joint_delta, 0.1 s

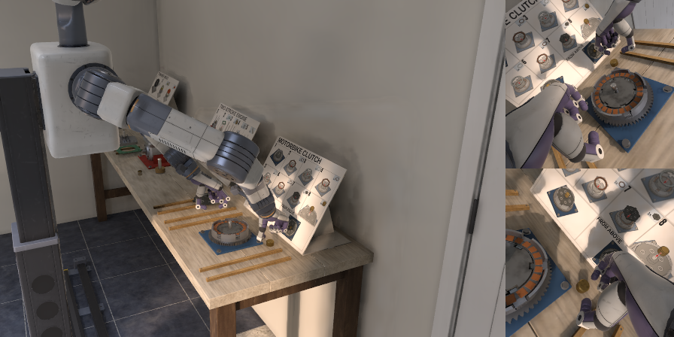R joints 64 40 -110 83 36 -18 59, 556 -161 817, -5 13 -99, 90 44 1, 20, tips 17 22 106, 17 71 108, 6 43 74, -10 40 66, -22 39 60. L joints 46 36 -93 107 9 -49 75, 445 29 855, 0 -16 -99, -92 40 -7, 23, tips 17 -20 106, 17 -73 107, 7 -43 72, -10 -41 62, -21 -39 56. Torso joints 834. Base. Camera -127 -1387 1570, 43 84 -35, 89 -45 1

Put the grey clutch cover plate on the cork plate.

R518464473460544508487499t499500501i500500500m500500500l500500500 L508559502496516534512501t500500500i500500500m500500501r500500502l501500502 B500500500
